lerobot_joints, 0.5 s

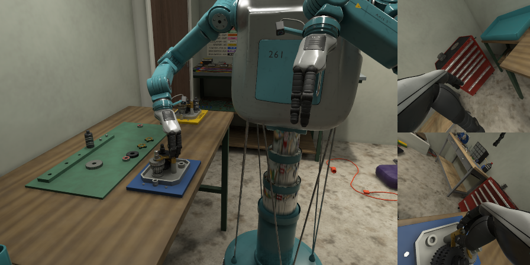R joints -23 54 1 121 60 -48 -26, 322 -311 90, 5 -2 -100, 72 69 2, 9, tips 15 34 124, 24 60 125, 6 58 124. L joints 63 18 -54 115 32 -111 63, 468 66 316, 0 0 -100, -100 0 0, 96, tips 15 12 123, 21 -106 124, 4 -106 125. Torso joints 419. Base. Camera 1014 95 471, -85 -38 -37, -40 91 -2
{"right_j1.pos": -22.8, "right_j2.pos": 54.0, "right_j3.pos": 0.8, "right_j4.pos": 121.3, "right_j5.pos": 60.4, "right_j6.pos": -48.5, "right_j7.pos": -25.8, "right_grip.pos": 10, "right_thumb_x.pos": 14.7, "right_thumb_y.pos": 34.2, "right_thumb_z.pos": 124.0, "right_index_x.pos": 24.0, "right_index_y.pos": 59.6, "right_index_z.pos": 125.0, "right_middle_x.pos": 6.0, "right_middle_y.pos": 57.6, "right_middle_z.pos": 124.5, "left_j1.pos": 63.2, "left_j2.pos": 18.4, "left_j3.pos": -54.3, "left_j4.pos": 114.8, "left_j5.pos": 31.5, "left_j6.pos": -111.1, "left_j7.pos": 63.1, "left_grip.pos": 100, "left_thumb_x.pos": 15.2, "left_thumb_y.pos": 12.0, "left_thumb_z.pos": 123.1, "left_index_x.pos": 21.2, "left_index_y.pos": -105.7, "left_index_z.pos": 124.2, "left_middle_x.pos": 4.1, "left_middle_y.pos": -106.2, "left_middle_z.pos": 125.3, "t1.pos": 419.4, "forward.pos": 0.0, "left.pos": 0.0, "turn_left.pos": 0.0}

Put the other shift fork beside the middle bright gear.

{"right_j1.pos": -22.4, "right_j2.pos": 53.9, "right_j3.pos": 0.1, "right_j4.pos": 120.3, "right_j5.pos": 61.0, "right_j6.pos": -47.9, "right_j7.pos": -27.0, "right_grip.pos": 11, "right_thumb_x.pos": 14.7, "right_thumb_y.pos": 33.2, "right_thumb_z.pos": 124.0, "right_index_x.pos": 24.0, "right_index_y.pos": 60.8, "right_index_z.pos": 125.2, "right_middle_x.pos": 6.0, "right_middle_y.pos": 58.8, "right_middle_z.pos": 124.6, "left_j1.pos": 63.2, "left_j2.pos": 18.4, "left_j3.pos": -54.3, "left_j4.pos": 114.8, "left_j5.pos": 31.5, "left_j6.pos": -111.1, "left_j7.pos": 63.1, "left_grip.pos": 100, "left_thumb_x.pos": 15.2, "left_thumb_y.pos": 12.0, "left_thumb_z.pos": 123.1, "left_index_x.pos": 21.2, "left_index_y.pos": -105.7, "left_index_z.pos": 124.2, "left_middle_x.pos": 4.1, "left_middle_y.pos": -106.2, "left_middle_z.pos": 125.3, "t1.pos": 419.4, "forward.pos": 0.0, "left.pos": 0.0, "turn_left.pos": 0.0}
